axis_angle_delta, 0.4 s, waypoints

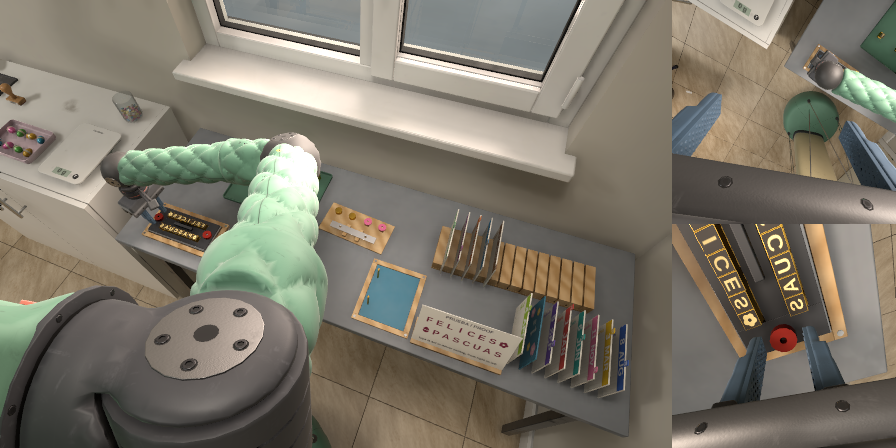R 645 272 807, 1 0 -100, -90 43 -1, 35. L 678 426 1416, 0 0 -100, 0 -100 0, 110. Base. Camera 46 -337 1783, 51 7 -85, 7 -100 -4

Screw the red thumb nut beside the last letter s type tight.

right position: 0.0 0.0 -0.6; rotation: 0.17 0.06 0.98 0.9; gripper: 0.3
left rotation: 0.56 -0.83 -0.06 0.1
base: 0.0 0.0 0.0
